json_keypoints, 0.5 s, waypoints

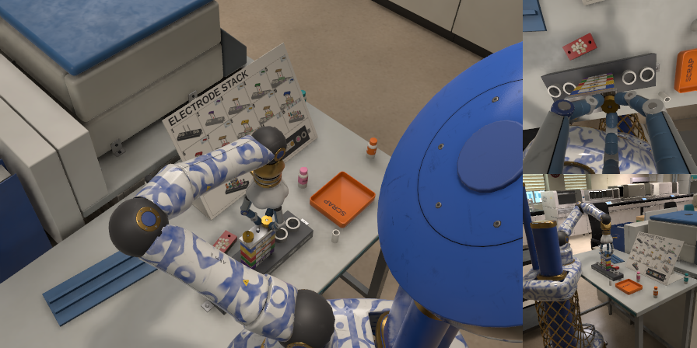R 98 -319 1006, 0 0 -100, -100 0 0, 21, tips 0 -18 146, 17 6 146, -14 12 146. Base. Camera 173 466 2111, -5 -64 -77, -100 8 0
{"arm": {"points": [98.3, -319.4, 1125.9, 118.5, -319.1, 1005.9, 78.0, -318.9, 1005.9], "thumb": [0.0, -18.4, 146.4], "index": [17.2, 6.3, 146.5], "middle": [-13.8, 11.5, 146.1]}, "base": [0.0, 0.0, 0.000]}

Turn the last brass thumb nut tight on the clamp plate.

{"arm": {"points": [98.2, -319.2, 1125.9, 111.1, -318.3, 1005.9, 85.4, -319.7, 1005.9], "thumb": [0.0, -9.8, 142.2], "index": [4.9, 5.9, 142.1], "middle": [-7.8, -2.2, 140.6]}, "base": [0.1, 0.2, 0.000]}
